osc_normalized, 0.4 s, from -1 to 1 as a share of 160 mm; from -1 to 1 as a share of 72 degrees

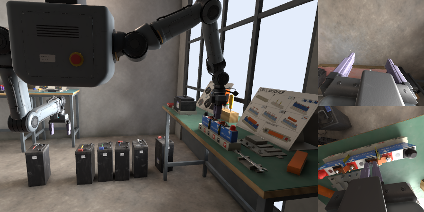R 230 -687 933, 0 0 -100, 100 6 0, 12. L 455 259 751, 0 0 -100, 0 -100 0, 94. Base. Camera -770 -295 1175, 98 -7 -19, -6 -100 3

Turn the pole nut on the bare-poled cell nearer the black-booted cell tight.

[-0.032, 0.017, -0.006, -0.003, 0.000, -0.691, 1.00, 0.000, 0.000, 0.000, 0.000, 0.000, 0.000, -1.00, 0.000, 0.000, 0.000]
